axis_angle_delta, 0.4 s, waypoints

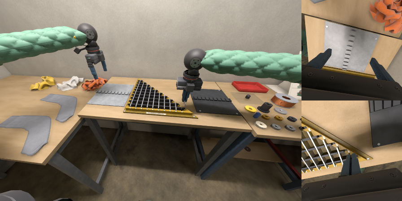R 594 -126 74, 0 -1 -100, 0 -100 1, 3. L 716 393 147, 0 0 -100, 100 0 0, 110. Base. Head 6 39. Camera 146 12 414, 77 8 -63, 11 -99 0

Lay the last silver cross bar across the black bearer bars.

right position: -0.7 1.1 -1.2; rotation: 0.90 0.39 0.22 0.8; gripper: 0.0
left position: 0.0 -0.1 0.1; rotation: 0.42 0.90 -0.13 0.1
base: 0.0 0.0 0.0
